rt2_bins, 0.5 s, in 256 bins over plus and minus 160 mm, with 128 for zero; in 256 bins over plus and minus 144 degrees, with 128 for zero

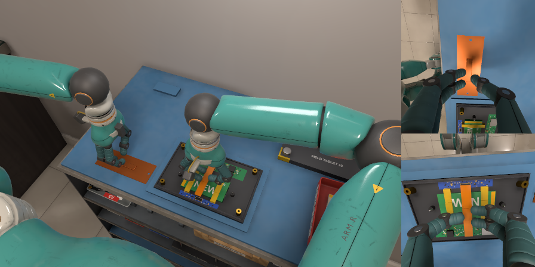R 401 -1 42, -1 0 -100, 1 100 0, 10, tips 0 -15 130, 12 12 131, -12 12 131. L 369 217 61, 1 0 -100, 100 0 1, 8, tips 0 13 146, 12 -12 147, -12 -12 146. Base. Camera 64 -163 700, 55 27 -79, 41 -91 -4

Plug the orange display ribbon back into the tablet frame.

0 127 128 118 128 128 128 255 128 128 128 128 128 128 128 128 128 128 128 128 128 128 128 240 128 128 128 128 128 128 128 128 128 128 128 128
